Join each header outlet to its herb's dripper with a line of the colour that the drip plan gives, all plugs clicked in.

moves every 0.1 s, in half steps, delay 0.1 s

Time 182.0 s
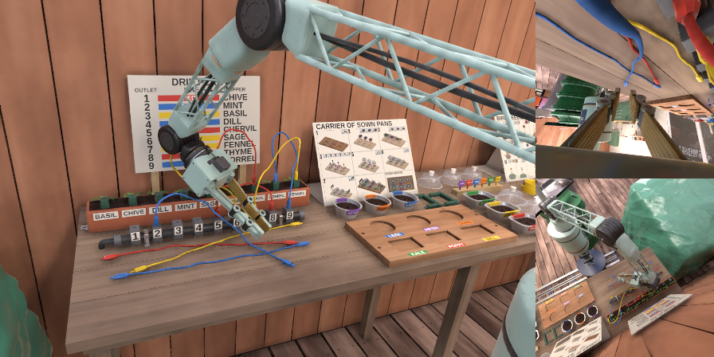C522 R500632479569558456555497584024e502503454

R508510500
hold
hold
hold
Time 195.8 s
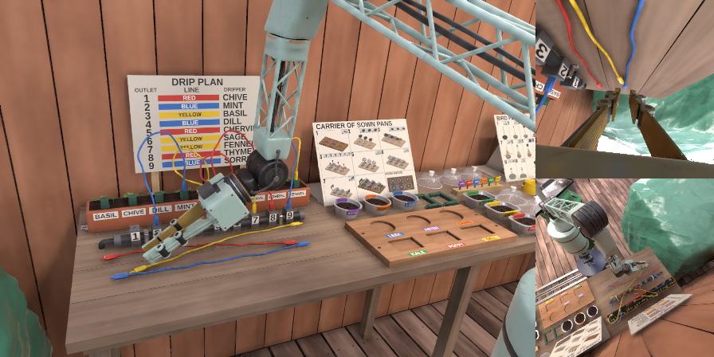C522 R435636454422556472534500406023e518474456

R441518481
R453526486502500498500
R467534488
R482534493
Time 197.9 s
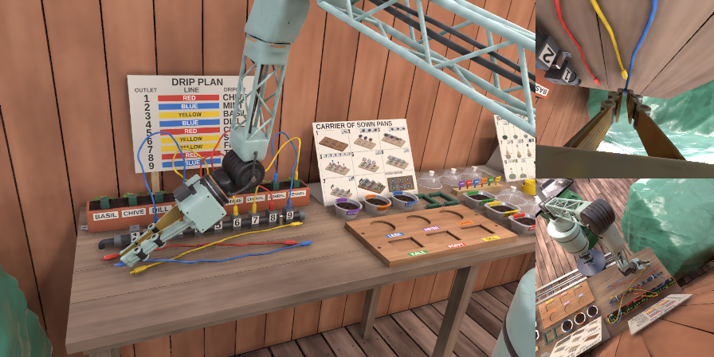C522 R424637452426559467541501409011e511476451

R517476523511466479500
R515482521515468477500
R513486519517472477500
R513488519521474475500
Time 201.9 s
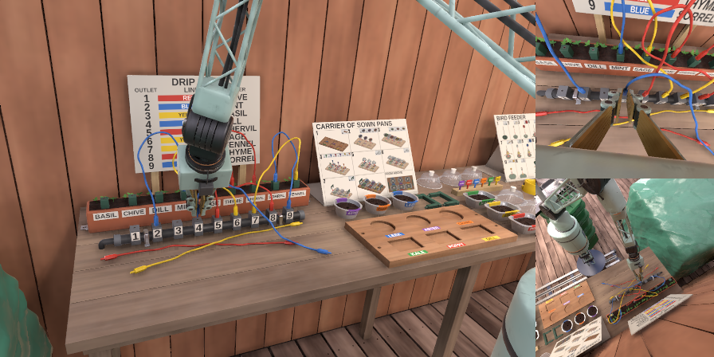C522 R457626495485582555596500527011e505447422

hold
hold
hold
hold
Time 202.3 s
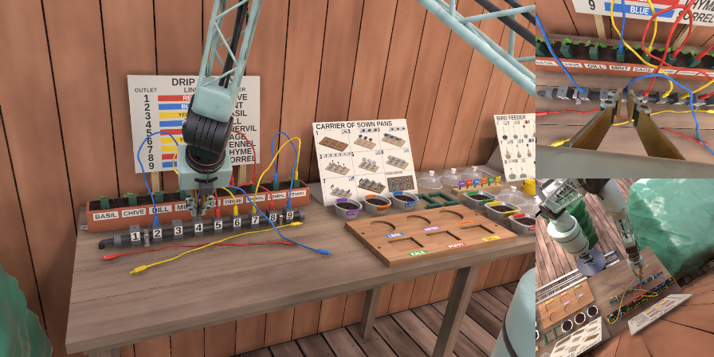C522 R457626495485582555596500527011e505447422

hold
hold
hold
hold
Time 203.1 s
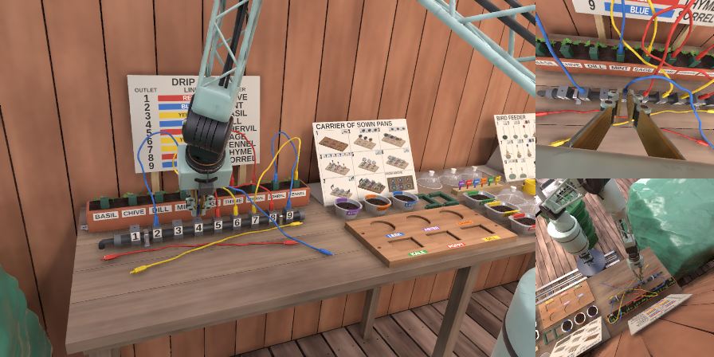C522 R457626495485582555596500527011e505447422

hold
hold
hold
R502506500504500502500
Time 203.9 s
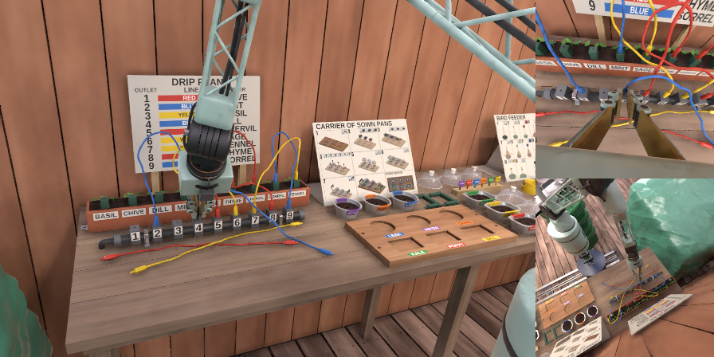C522 R457629495483580558596500527011e503450422

R500506506
R500504504
R500506504
R500510502
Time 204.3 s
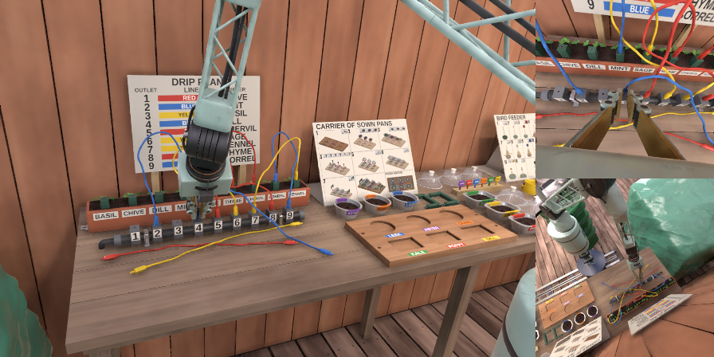C522 R456630496484580558596500527011e502451423

R500514500
R500524498
R500530498
R500528498
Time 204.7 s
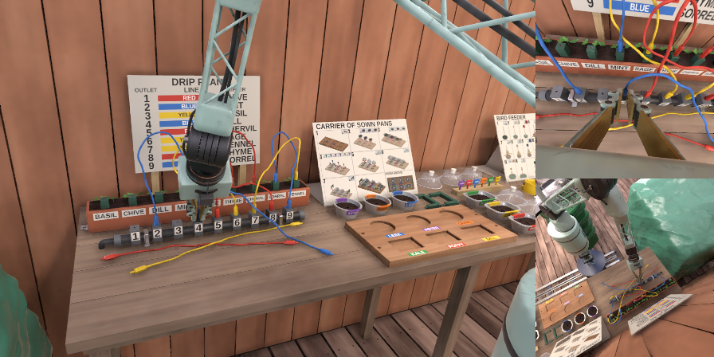C522 R456632496483579559596500527011e501453423

R500520500
R500506500
R500498500
R500496500
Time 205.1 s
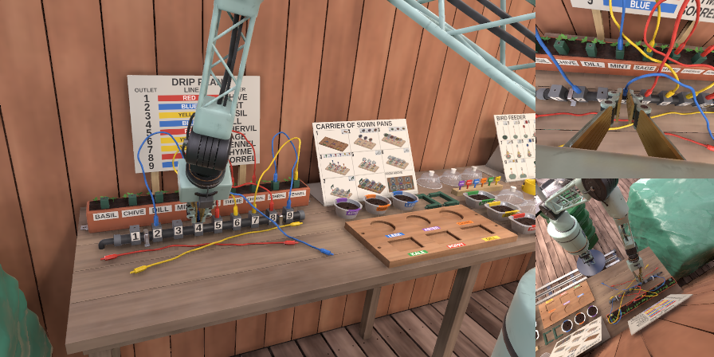C522 R456633496484579559596500526011e501454424

hold
hold
R500496500500502500513
hold
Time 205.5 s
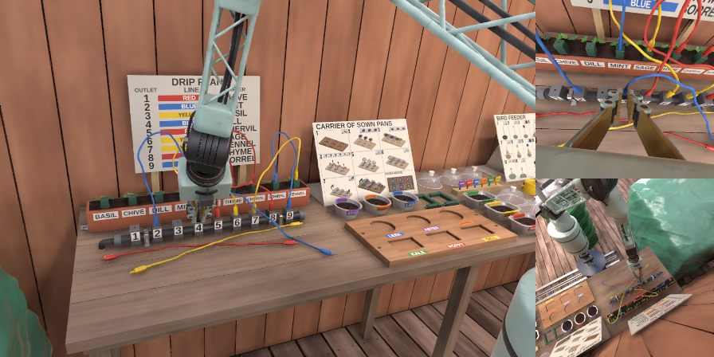C522 R456633496484580558596500527011e501454424

hold
hold
hold
hold
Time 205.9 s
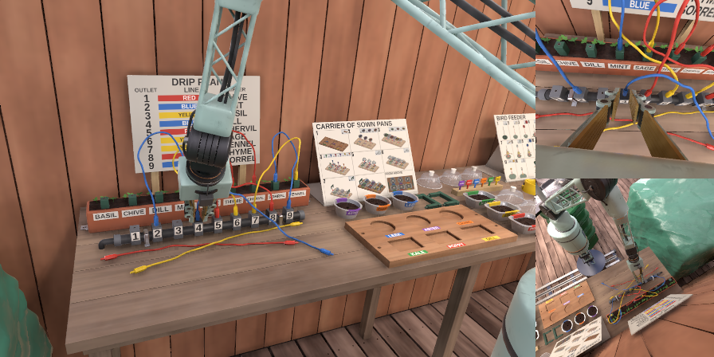C522 R456632496484580558597501526024e501453424

R502488492
R507468478
R519444471504498494500
R531434472509494486500
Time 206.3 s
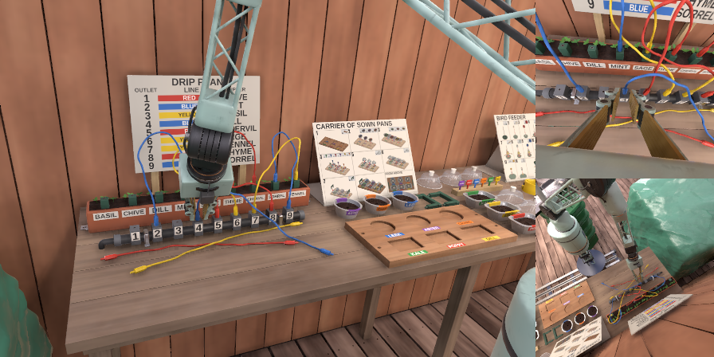C522 R458628494483579559596501527024e502451422

R537440480513490477500
R539452488516490469500
R536462498518490465500
R536468500518492463500
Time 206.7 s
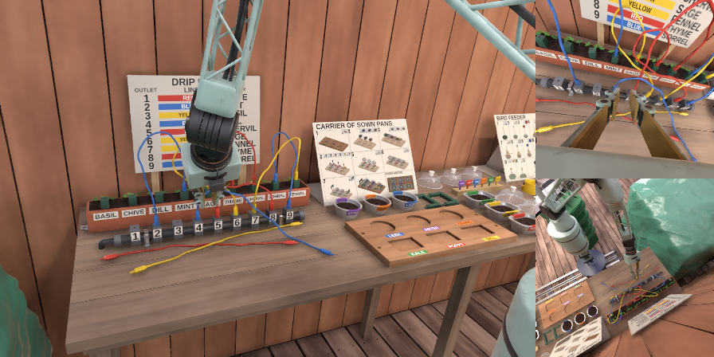C522 R465616490491576565593483534024e505441414

R538470502516494461500
R540474502512498459500
R542478504510500458500
R542482504508500458500
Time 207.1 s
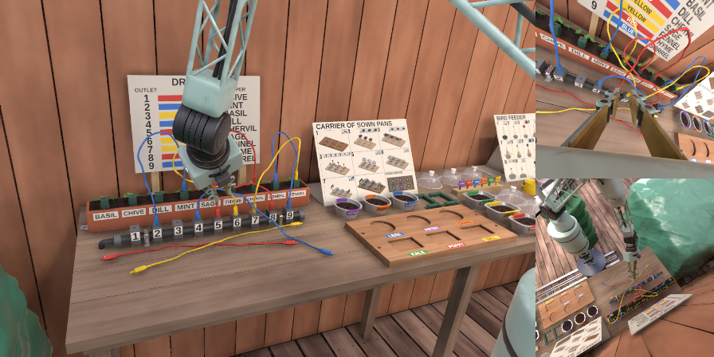C522 R473610491506570571582456536024e503440409

R544488504506500456500
R546496504502502456500
R546500502498506458500
R544504502496508458500
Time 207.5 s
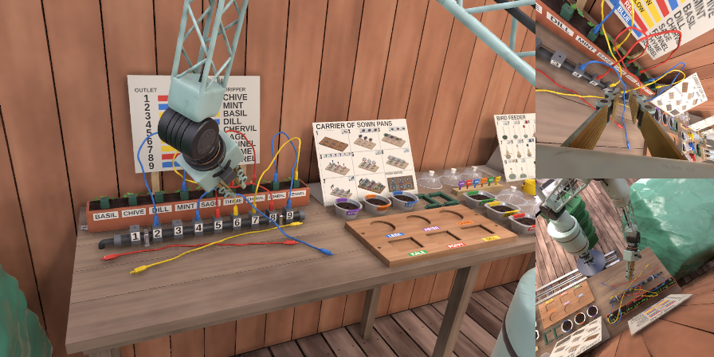C522 R483608491525564573566434536024e499443408

R544508502492508460500
R544512502488508461500
R542512502486510463500
R540516502484510463500
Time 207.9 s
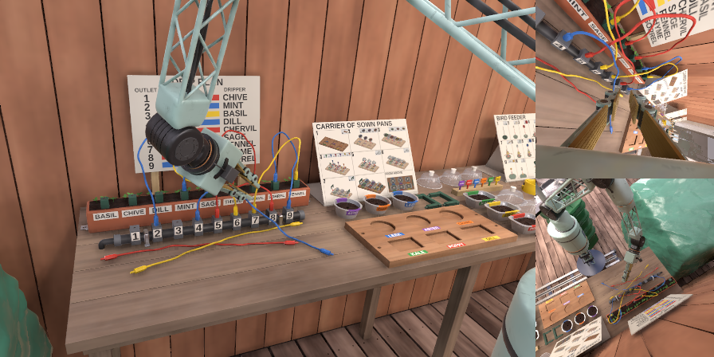C522 R492609492545560567547421539024e495450410

R540518502480512465500
R542518504477514469500
R540518502473514473500
R536518500471514477500
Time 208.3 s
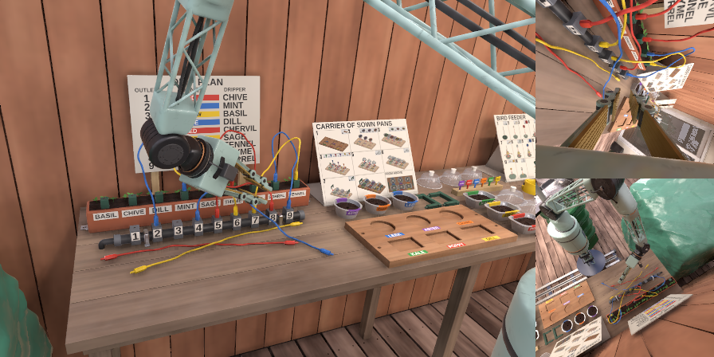C522 R500612492563556553532418548024e493459417

R536518502471514481500
R536518504469516482500
R536520502467516486500
R534520502465516488500
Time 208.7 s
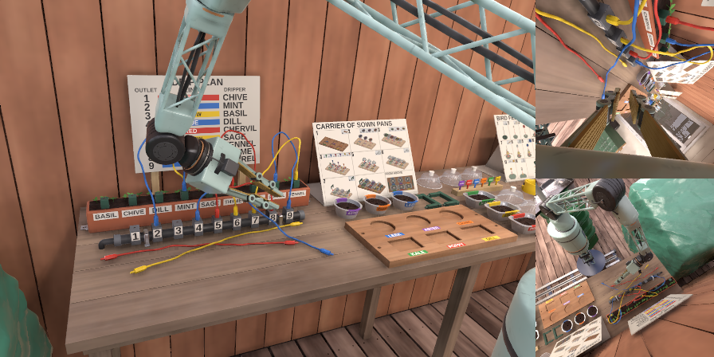C522 R508616493576556533526427563024e494467426

R534518502464516492500
R530518503464516494500
R530518501464514498500
R528520501464514500500
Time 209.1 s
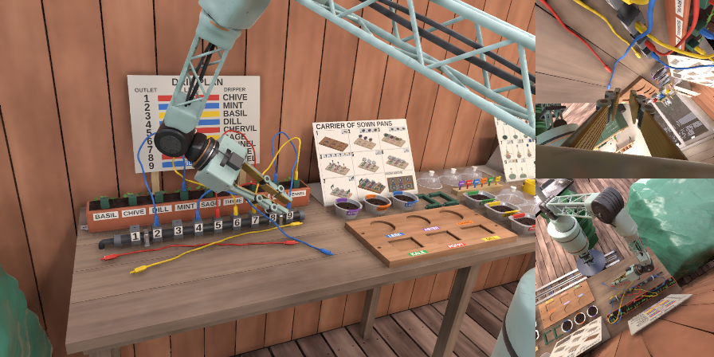C522 R514620493581557509530444577024e498475437

R528520501464514504500
R528520501464514506500
R526518501464514508500
R524522501464514508500
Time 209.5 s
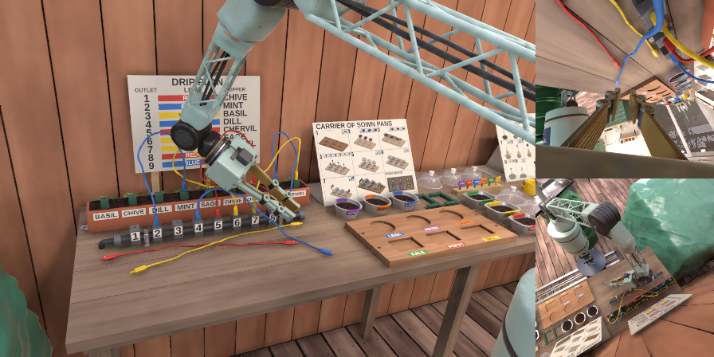C522 R520624493579559486539467586024e505482449

R526526501463514510500
R530532499465514512500
R534538502471512511500
R532544502482510507500
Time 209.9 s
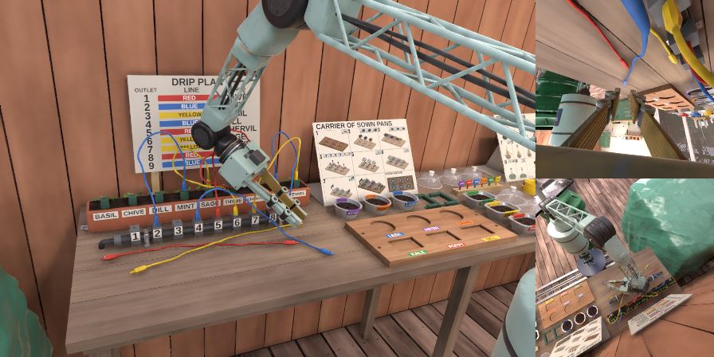C522 R525629493573559464549493587024e513491460

R524536501492506504500
R512518501
R504504500500500500500
hold
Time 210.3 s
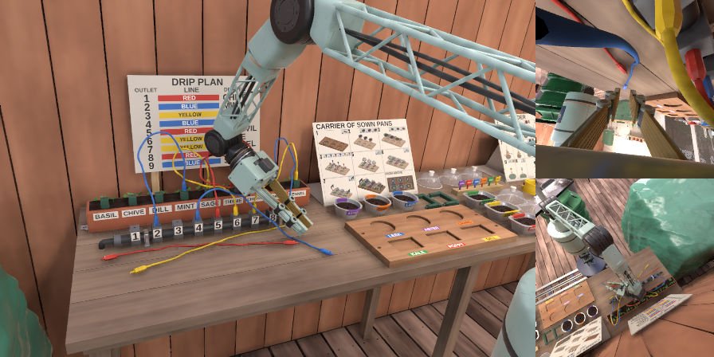C522 R529635493570557457552500585024e518499466

hold
hold
hold
R519504489
R537508478500504500500
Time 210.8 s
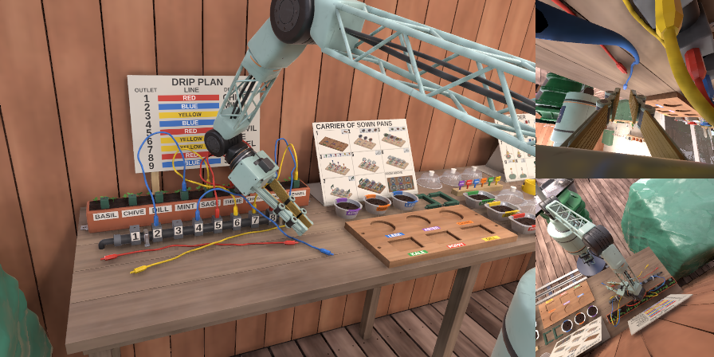C522 R530635493570557458552500585024e517498466

R554514469500506500500
R554520469500506500500
R543528474500506500500
R529532483
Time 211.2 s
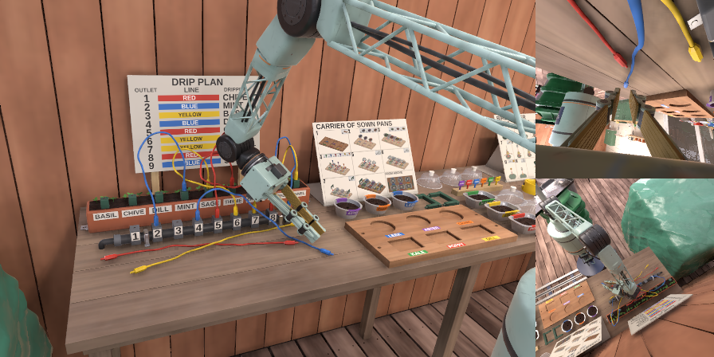C522 R539638488569557456554500584024e521495468

R516532491
R508526494
R502516498
hold
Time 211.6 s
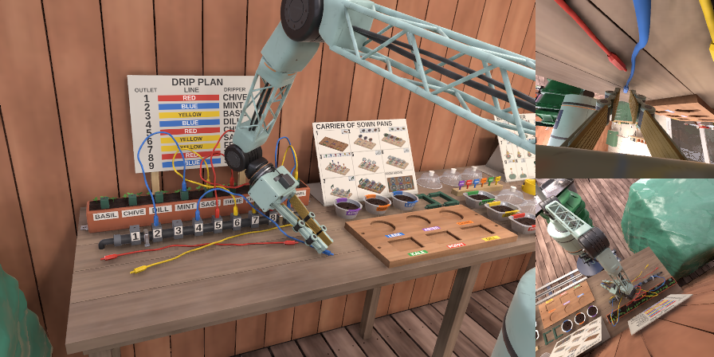C522 R544644485568557454556500583024e523498470

hold
R500500502500500502476
hold
R500500500
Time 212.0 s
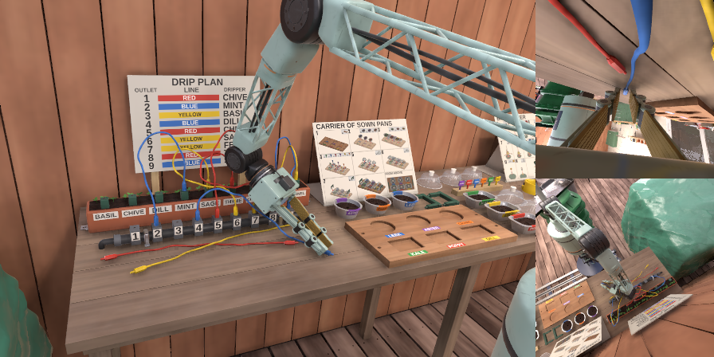C522 R544645485568557454556500583024e523498470

hold
hold
hold
hold
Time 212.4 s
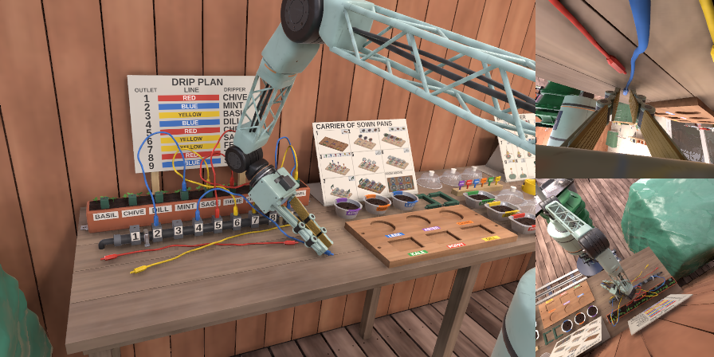C522 R544645485568558454556500583021e523498470

hold
hold
hold
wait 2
R490476502502500500500
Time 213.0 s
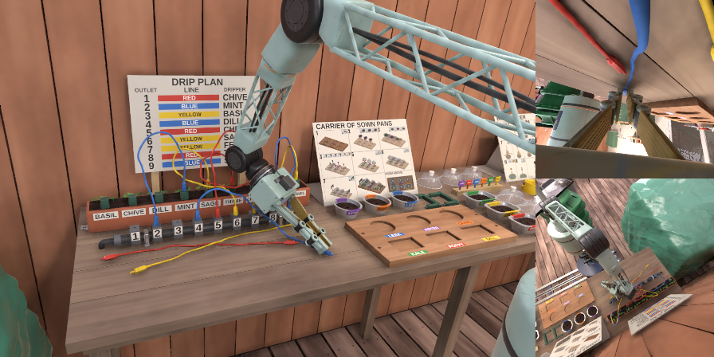C522 R544645485568558454556500583011e523498470

R478452503504498500500
R458436506514494501500
R446440505522488497500
R440452505530486493500
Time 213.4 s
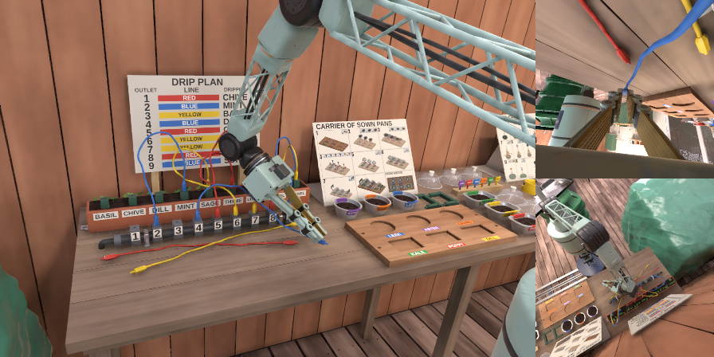C522 R538636486569561460554495584011e521490466

R442466505534486494500
R446476505536486496500
R444480503536486500500
R442482503536486502500
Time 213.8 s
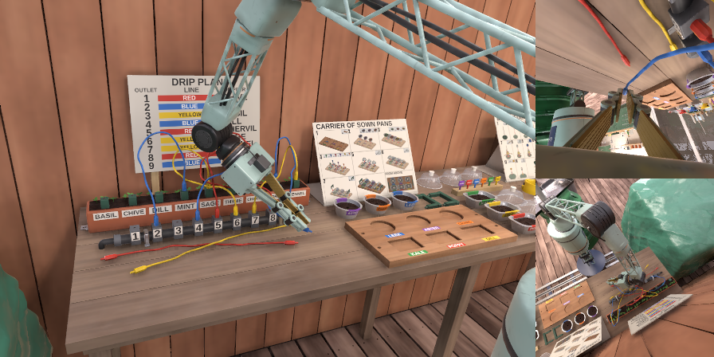C522 R526629487574565482545472585011e511479453

R440482503536488504500
R438482503538488508500
R438482503535488512500
R436480503535488514500
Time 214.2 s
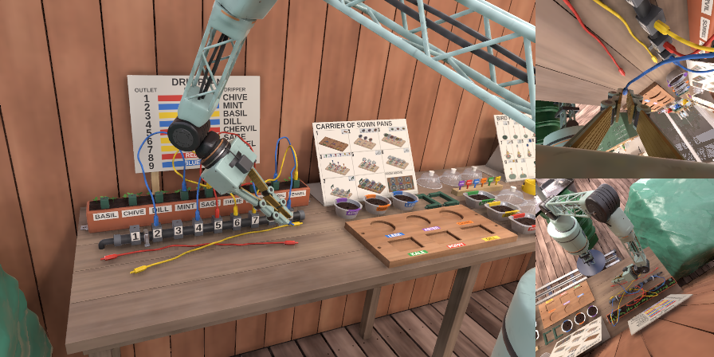C522 R513625488572569507539452578011e503470439

R434480505535490516500
R432480503533492520500
R432480503531492522500
R430480505529492525500
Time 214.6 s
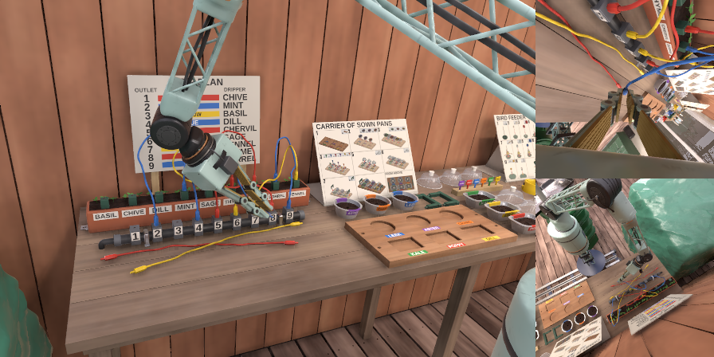C522 R499621488562573528542438567011e498462427

R430478505529494527500
R428478504527496531500
R428478502523496531500
R428478502518496533500
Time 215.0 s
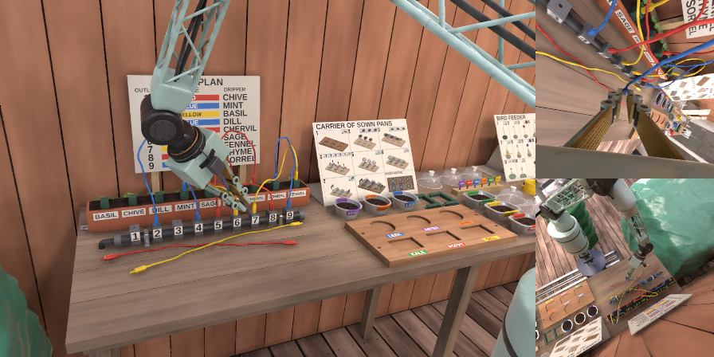C522 R484617489547576545552435555011e497453417

R426480504518498535500
R426480504514498539500
R424478502512500539500
R426476504510500539500
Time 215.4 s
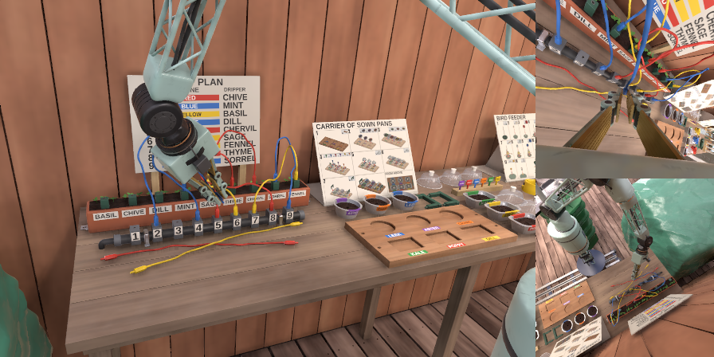C522 R468612490527579555567443548011e498446411

R424478504508502540500
R424482508504502540500
R423484510500502540500
R423492518498504540500
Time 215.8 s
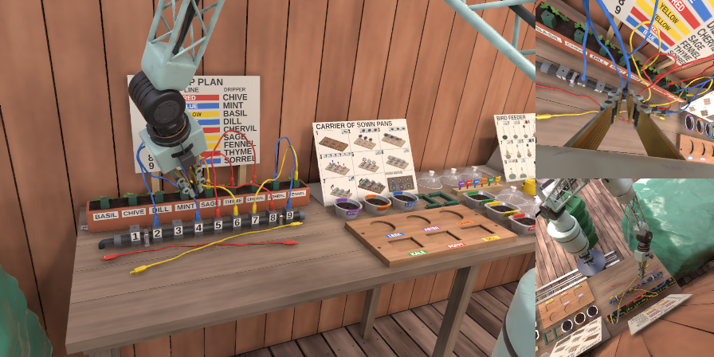C522 R452608490507581559581461543011e501441407

R423500524496506542500
R426516536494508542500
R433530551492508538500
R443532565494506532500
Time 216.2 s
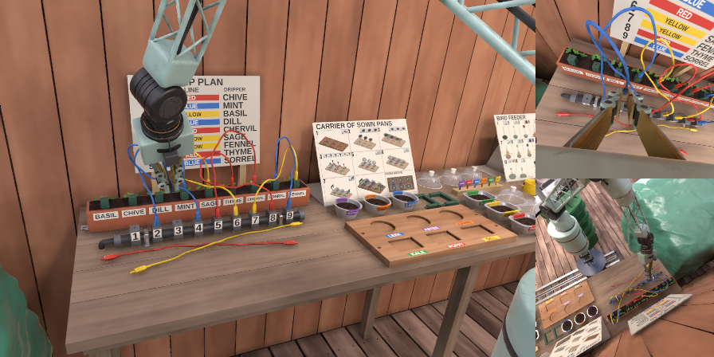C522 R436610495489582556591486538011e502442410

R450524572499506524500
R465514566501502516500
R475506557
R490500536
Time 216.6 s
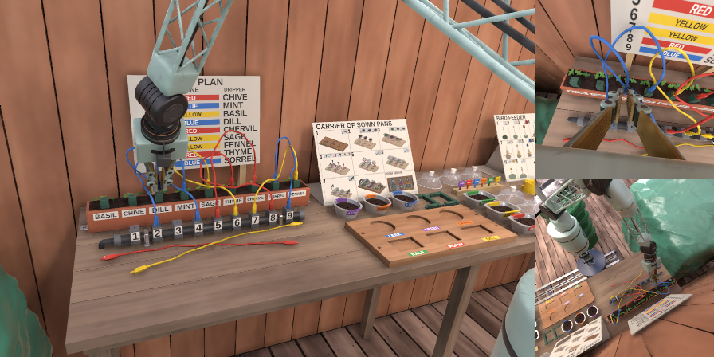C522 R427615508481582555594499535011e501451420

R495498518502500502500
hold
hold
hold
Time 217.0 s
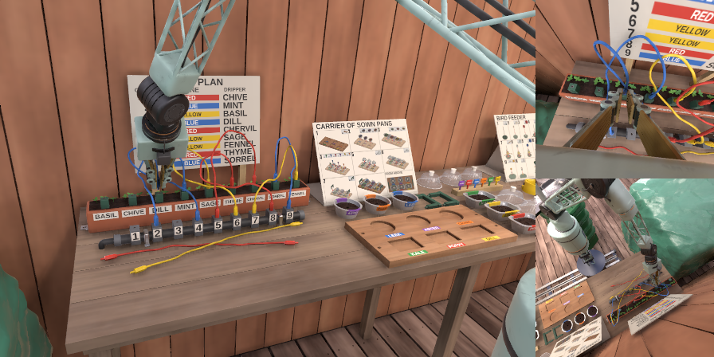C522 R426615511480581555594500535011e501452422

R502500500
hold
R502504500
R502512500502500502500
R500516502
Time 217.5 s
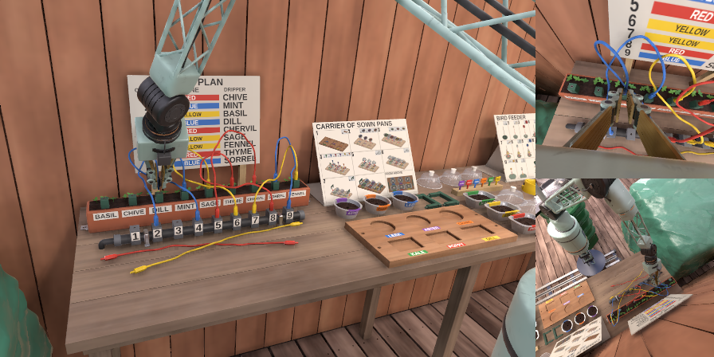C522 R426615511480581555594500535011e501453422

R498512506
R498508508
R498508508
R498506506
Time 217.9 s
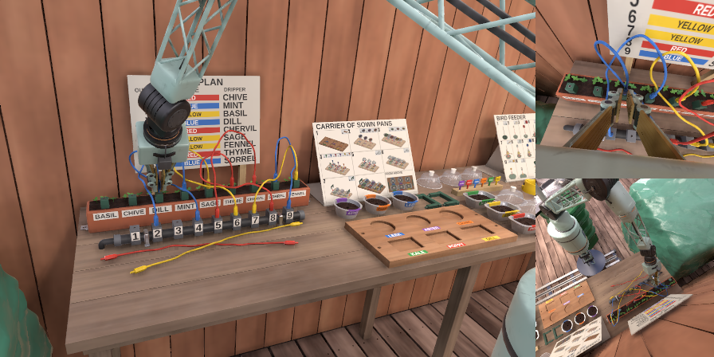C522 R426617512479580556594500535011e500455423

R500504504502500500500
R500506502
R500512500
R500522500
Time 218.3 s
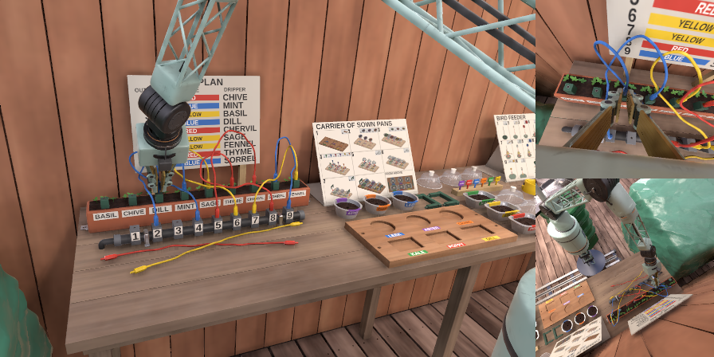C522 R426618513479580556594500535011e500456424

R500530500
R500530500
hold
R502512498
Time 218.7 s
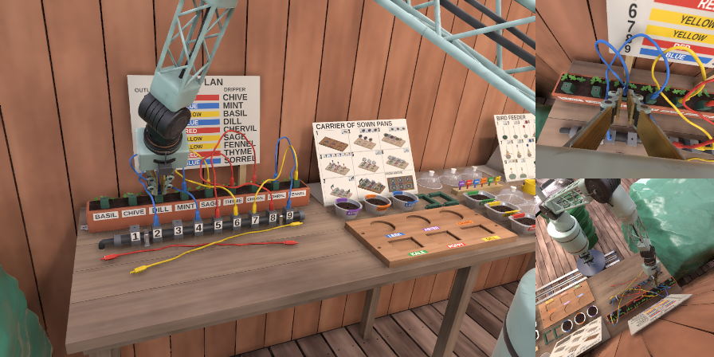C522 R426621513479579558594500535012e498458424

R502502498
R502498498
hold
hold
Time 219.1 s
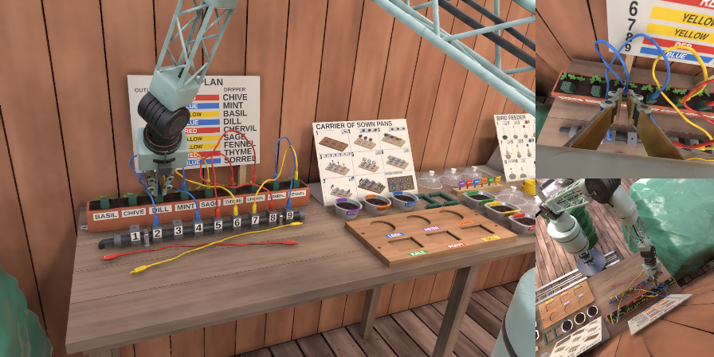C522 R426621513479580556594500535011e499458424

R500498498498500500512
hold
R500498498500500500500
hold
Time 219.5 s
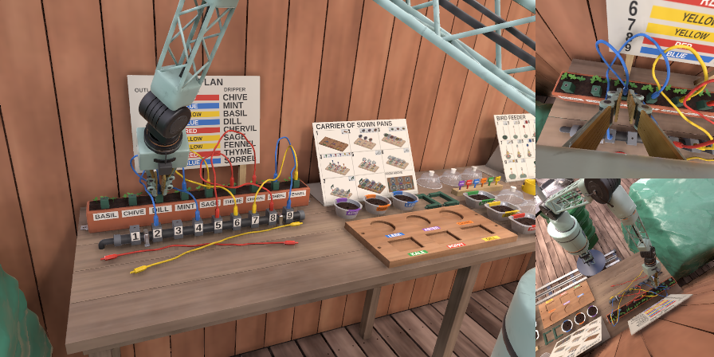C522 R426621513479580556594500535020e499457424

R502496498
R507476486
R511456471500502500500
R516444455498510498500
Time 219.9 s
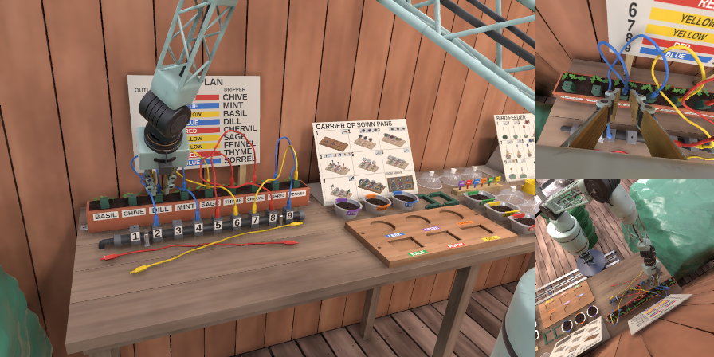C522 R426619512479580556594500535023e500456423

R521448449494520496500
R518460453490526494500
R516470461488530493500
R514482463484530493500
